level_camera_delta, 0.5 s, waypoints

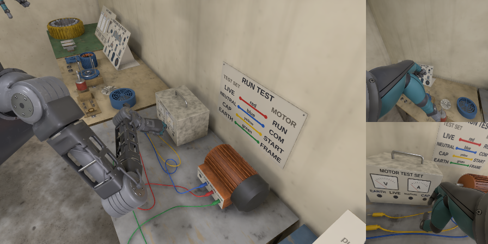R -128 742 799, 1 92 39, 99 -7 13, 12, tips 17 28 106, 17 66 108, 7 43 74, -10 40 66. L -751 279 1121, 51 86 7, -24 22 -95, 96, tips 15 12 123, 21 -106 124, 4 -106 125, -13 -107 122. Base. Camera 840, 0 65 76, 100 0 0

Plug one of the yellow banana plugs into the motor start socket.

R441552589505459510501t500500500i500500500m500500500r500500499 L500500500 B500500500
